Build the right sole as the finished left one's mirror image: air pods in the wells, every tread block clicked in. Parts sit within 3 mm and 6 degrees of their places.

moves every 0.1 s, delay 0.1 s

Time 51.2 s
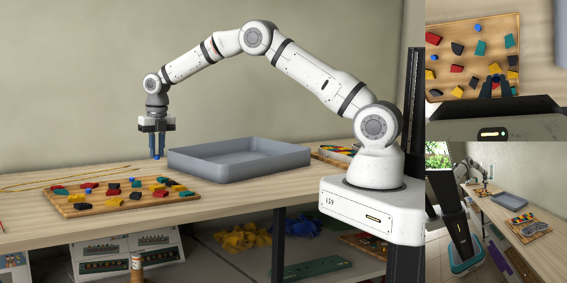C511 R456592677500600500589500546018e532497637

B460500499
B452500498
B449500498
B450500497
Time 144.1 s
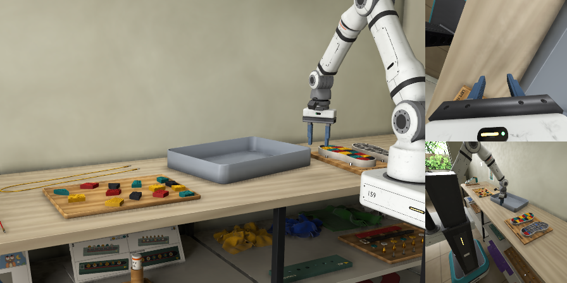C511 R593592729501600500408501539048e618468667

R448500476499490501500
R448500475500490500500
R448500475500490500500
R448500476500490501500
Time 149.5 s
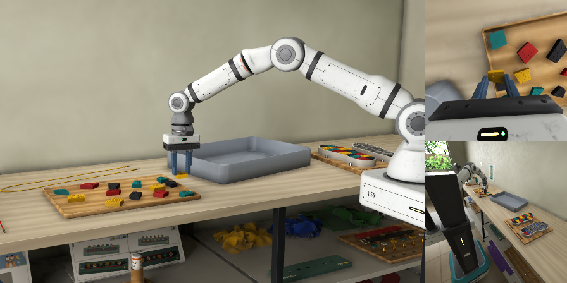C511 R476604677500600500408500462036e555506647

R539476519500520499500
R545483523500520499500
R548491525500520499500
R549496525500520500500
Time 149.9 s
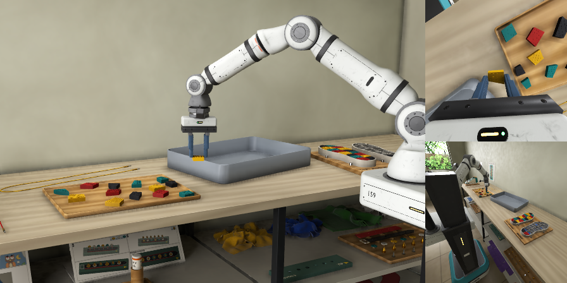C511 R491593685500600500401500488036e566491649

R550499525500520500500
R550500525500520499500
R550500525500520499500
R549500525500520499500
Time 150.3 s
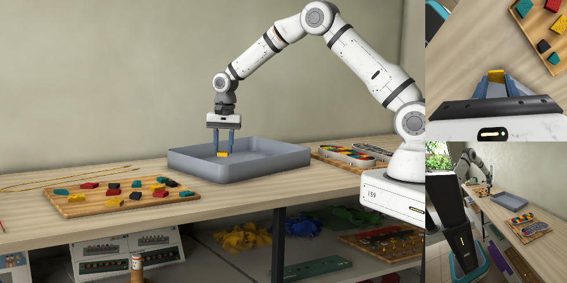C511 R514592696500600500402500521036e580480655

R550500525500520500500
R550500525500520500500
R549500525500520499500
R549499525500520499500
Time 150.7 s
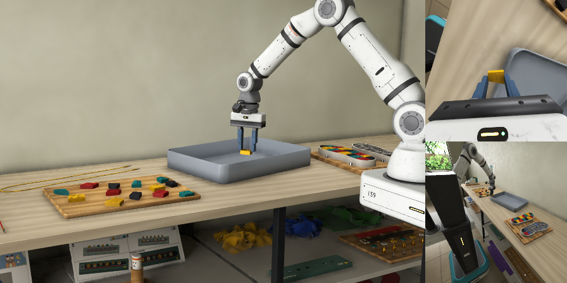C511 R535592706499600500412499548036e591474659

R550500525500520499500
R550500525500520500500
R550500525500520500500
R549500525500520499500
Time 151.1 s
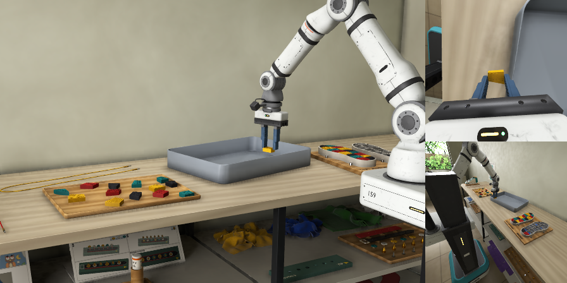C511 R553592715500600500427500568036e599472662

R549500525500520499500
R550500525500519499500
R550499525500520500500
R550499525500520500500
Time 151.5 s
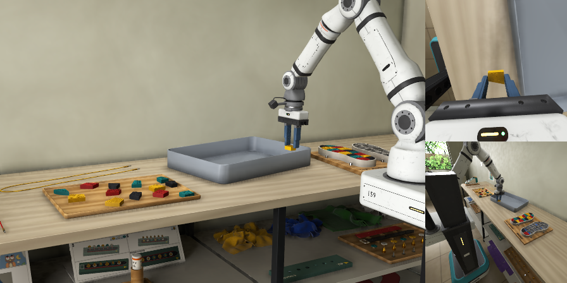C511 R573592725500600499449500586036e609470666

R549500525500520499500
R549500525500520499500
R550500525501520499500
R550500525501520500500
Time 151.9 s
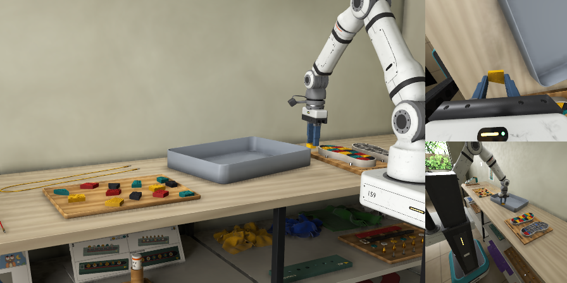C511 R596592736500600499479501598036e620470672

R550500525500520500500
R549500525500520499500
R549500525500520499500
R549500525500520500500
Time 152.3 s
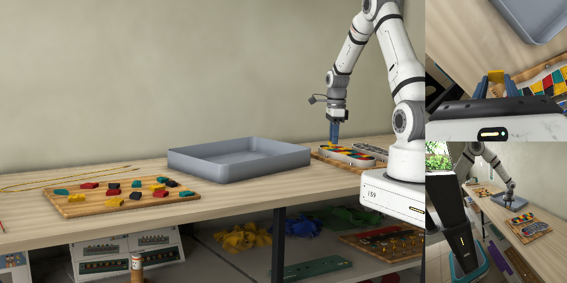C511 R617592746500600500508500600036e630472677

R550500525500520500500
R550500525500519499500
R549500525500519499500
R549500525501520500500
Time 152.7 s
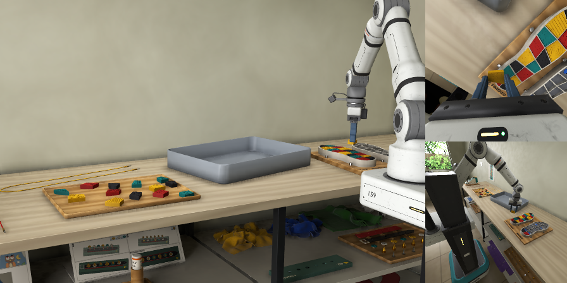C511 R637592756500600499535501594036e639477683

R550501525501520500500
R550502524500520499500
R549506524500520499500
R546510524500520500500
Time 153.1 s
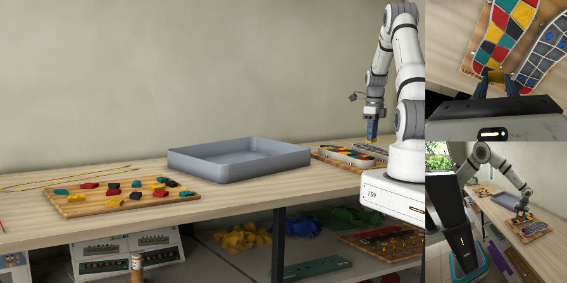C511 R658593766500600499561501580036e649484690

R539516519500520500500
R529520514500519500500
R517520509501515499500
R508517505501511499500
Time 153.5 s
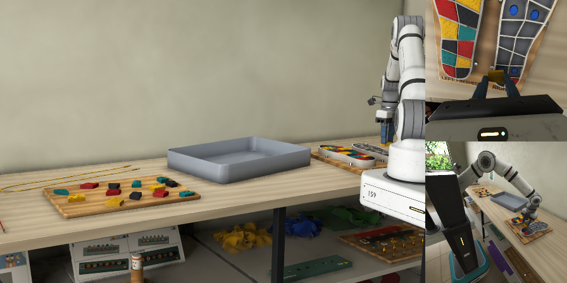C511 R672599772499600499578501562036e655491695

R503512502500507500500
R501507500500504500500
R500503500
hold
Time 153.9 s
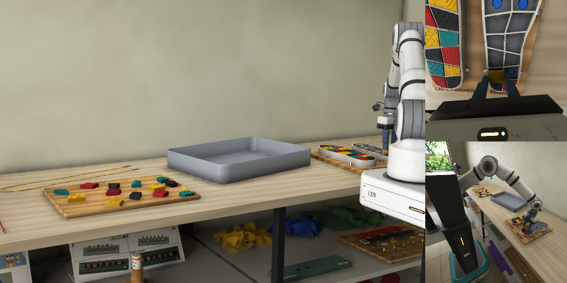C511 R674604774500600500585500553036e657495697

hold
hold
R499502499
R499504499
R499506500
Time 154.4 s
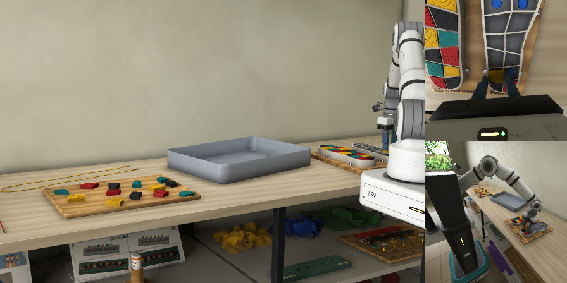C511 R674605774500600500585500552036e657495697

R499506500
R499506500
R500506500
R500504500
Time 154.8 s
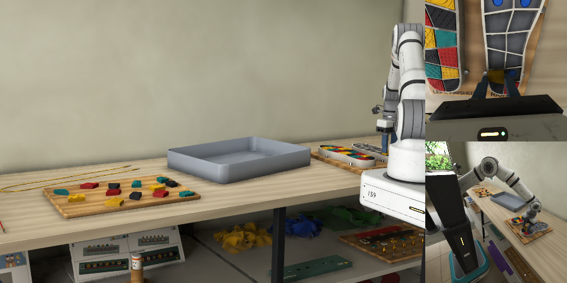C511 R674607774500600500585500552037e657496698

hold
hold
hold
hold
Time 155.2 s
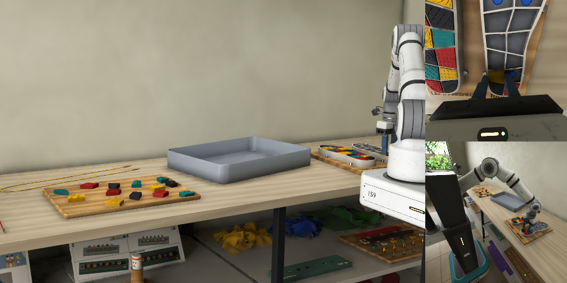C511 R674608774500600500585500552037e657497699

R500500499500500500510
R500500499500500500507
hold
hold
R500499501
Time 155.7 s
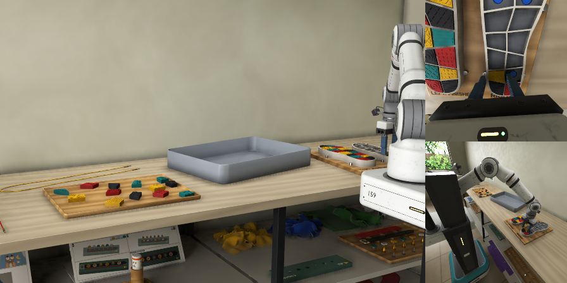C511 R674609773500600500585500552044e657497699

R499498502
R498497502
R498497502
hold
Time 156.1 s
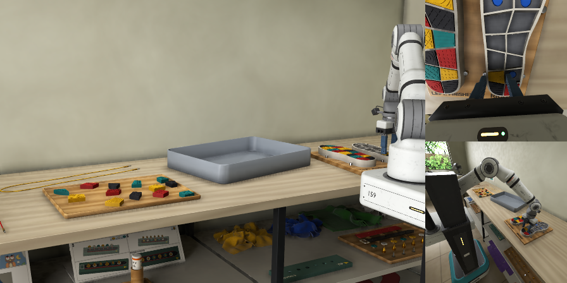C511 R674608774500600500585500552044e657497699

hold
hold
R501500500500500500469
hold
R501503500
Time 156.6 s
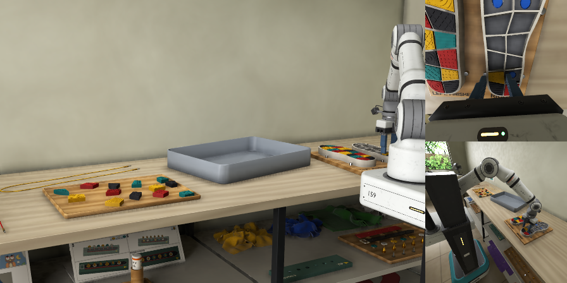C511 R674608774500600500585500552044e657497699

R500506500
R500509500
R500512500
R500513500
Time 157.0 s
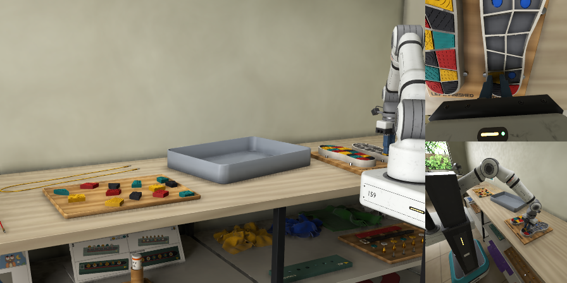C511 R674608775500600500585500552014e657497699

hold
hold
R499502500500500500535
R497491498
R490475494
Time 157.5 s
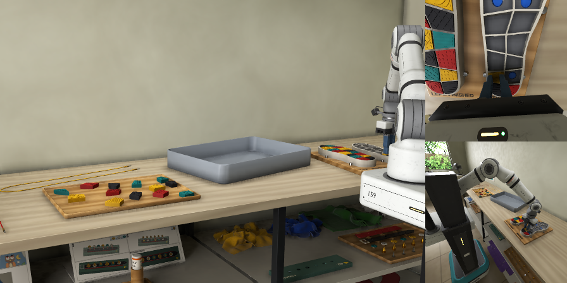C511 R674608774500600499585500552020e657498699

R481462488
R468464481
R459474475
R453484472
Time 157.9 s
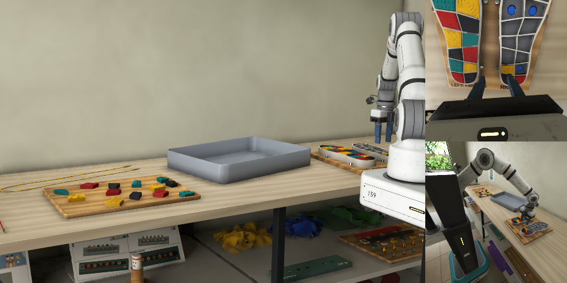C511 R664595769500600500585500552049e652487693

R451491470
R450496470
R450499469
R450500469
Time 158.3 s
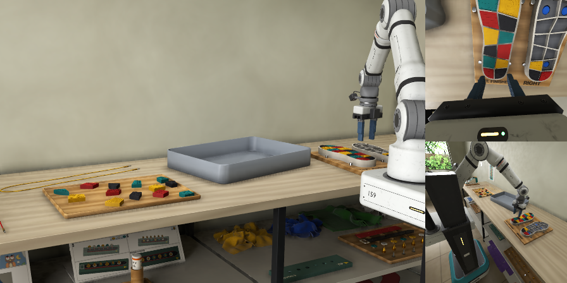C511 R644592757501600501585499552049e642477684

R450500469
R450500470
R450500470499500501500
R450500470
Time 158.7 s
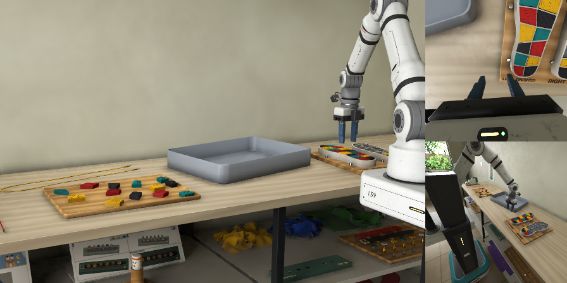C511 R623592745501600500585499552049e632471676

R450500469
R449500469
R449500469
R450499470
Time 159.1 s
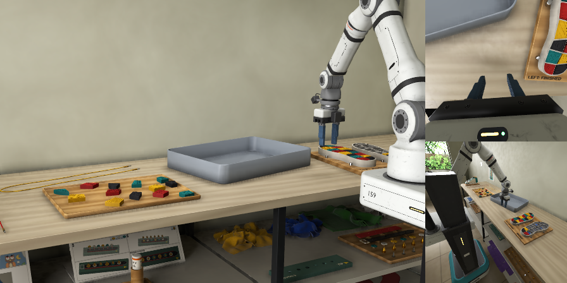C511 R600592731501600500585499552049e621467668

R450499469
R450500470
R450501470
R450500470
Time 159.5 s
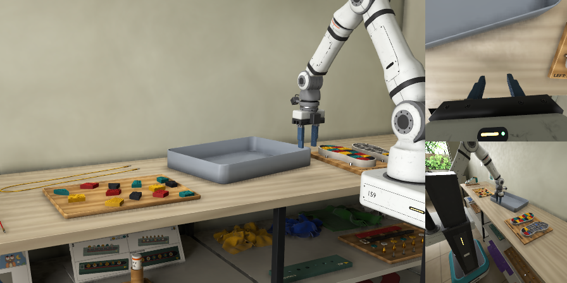C511 R582592720501600500585499552049e614466664

R450500469
R450500469
R450500470
R450500470
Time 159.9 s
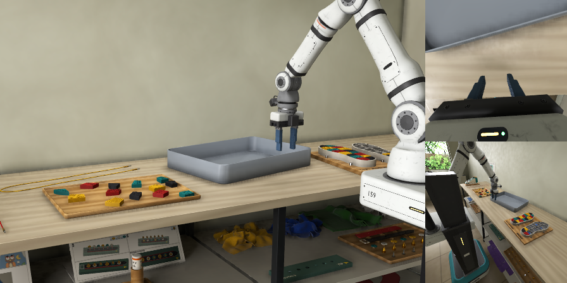C511 R561592708501600500585499552049e604467658

R450500470
R450499469
R449499469
R450500469
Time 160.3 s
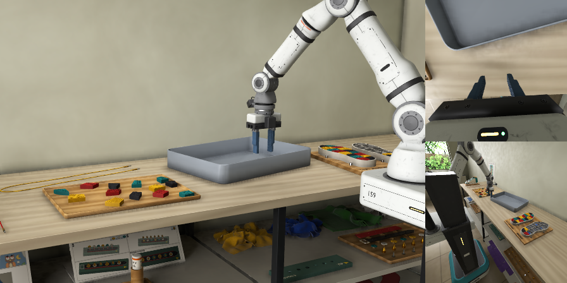C511 R540592695501600500585499552049e594469653

R450500470
R450500470
R450500470
R450500470
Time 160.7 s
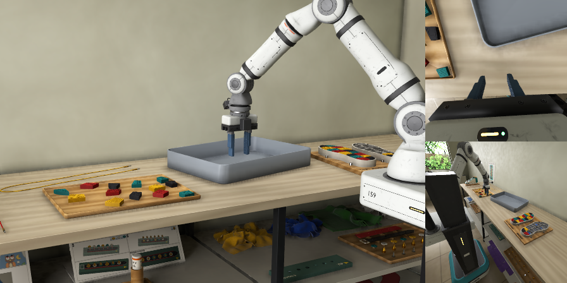C511 R519592683501600500585499552049e584474648

R450500470
R450501469499499501500
R450504469
R452510471
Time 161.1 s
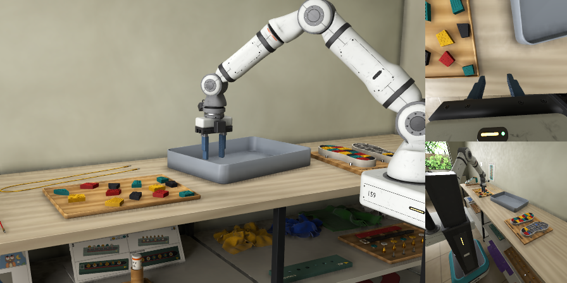C511 R496593669500600500585500553049e569484642

R455517473
R465524478
R475527485
R487525492
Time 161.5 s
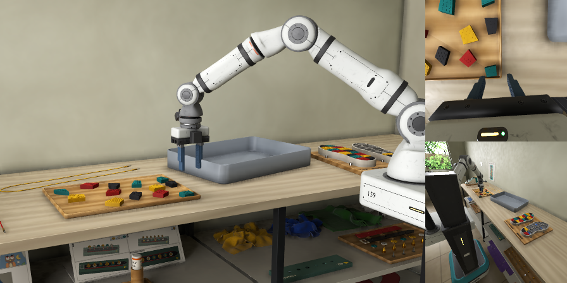C511 R481601660501600500585499553049e558496638

R494520497
R498513499
R500508500
R500504500
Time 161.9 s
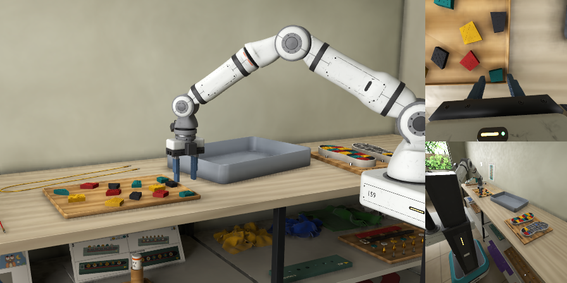C511 R479608660500600500585500553049e556500638

hold
hold
hold
R500507500
R500515499500501500500
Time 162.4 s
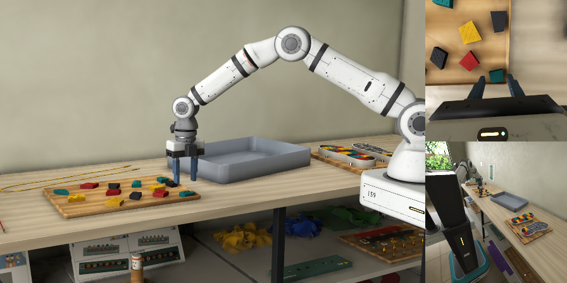C511 R479608660500600500585500553049e556501638

R500519499
R500517499
R500512500
R500508500
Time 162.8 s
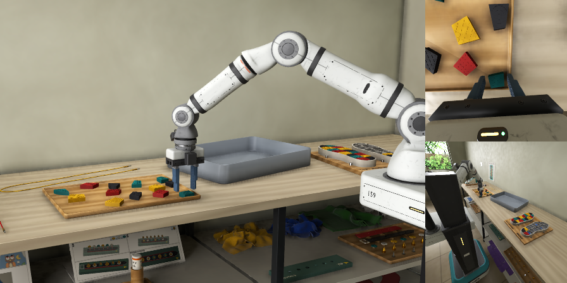C511 R479615659500600500585500552049e554504639

R500504500
R500501500
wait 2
R500499500500500500485
hold
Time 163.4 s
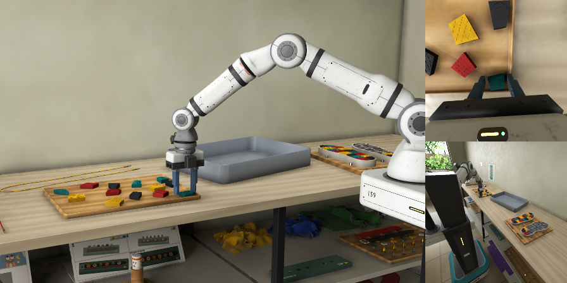C511 R479617659500600500585500552049e553505639

hold
hold
R500500500500500500494
hold
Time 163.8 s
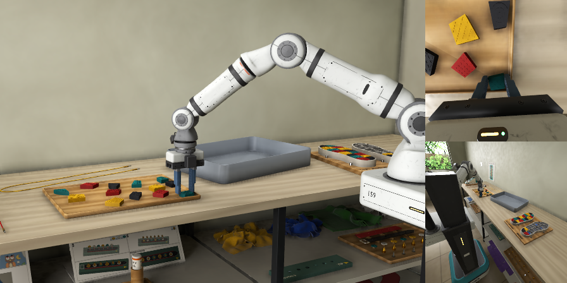C511 R479617659500600500585500552036e553505639

hold
R500500500500500500506
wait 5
R501490501
R503478501
R507464504
R513458508
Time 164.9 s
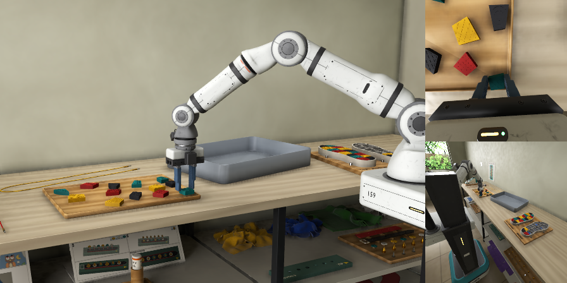C511 R479613659500600500585500552036e554503639

R523458515500501500500
R533463521
R542473526
R546483529500501499500
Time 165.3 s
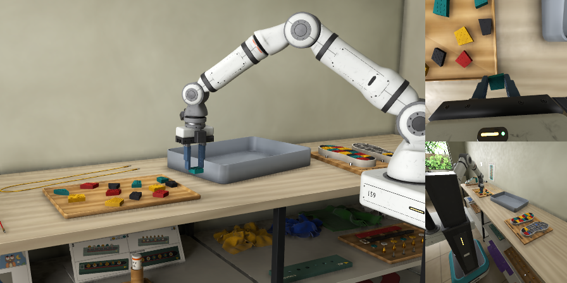C511 R488597665499600500586501552036e564489640

R549492530
R549497531
R550500531500501500500
R550500531
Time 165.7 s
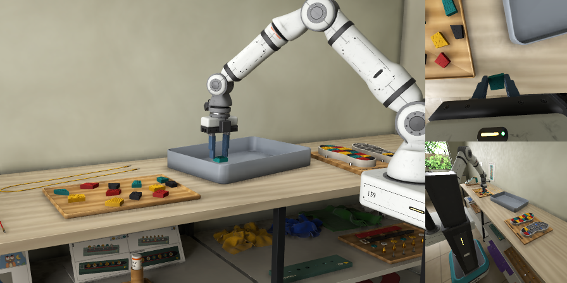C511 R510592678500600500586501551036e579477646

R550500531
R550500531501501499500
R550500531
R550500531
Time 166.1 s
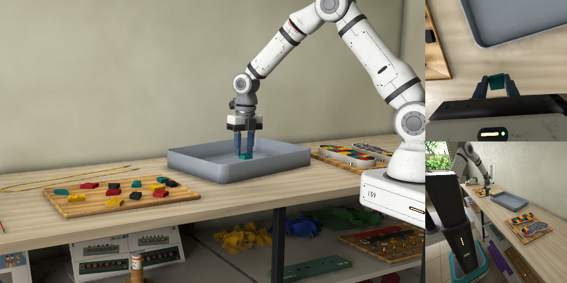C511 R528592689499600500587501550036e587472650

R549500531
R549500531500501499500
R549500531
R550500531
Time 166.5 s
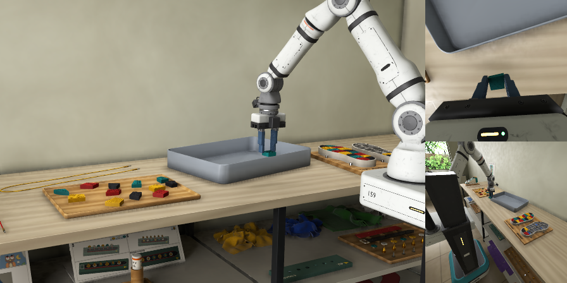C511 R549592701500600500587500549036e598469655

R550500531500501500500
R550499531
R550500531501501499500
R550500531501501499500
